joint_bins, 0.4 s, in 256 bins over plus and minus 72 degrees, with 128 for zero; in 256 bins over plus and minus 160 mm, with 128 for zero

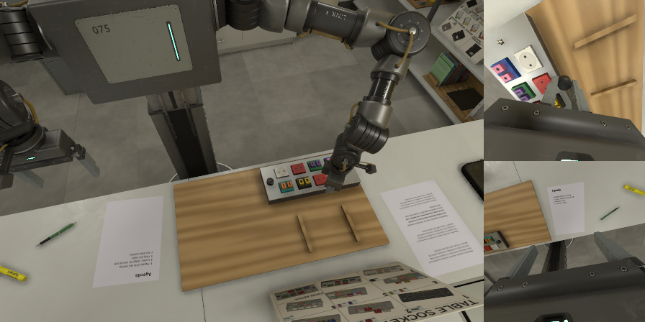R joints 123 33 -102 140 -72 22 -162, 367 -202 428, 0 0 -100, 0 -100 0, 110. L joints 71 68 -110 105 -54 -16 -4, 369 472 99, 0 0 -100, 80 -60 0, 25. Torso joints 850. Base. Camera 745 130 935, -54 7 -84, 20 98 -4

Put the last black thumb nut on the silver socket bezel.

128 128 128 128 128 129 128 255 127 135 127 129 131 129 188 34 127 128 128 128
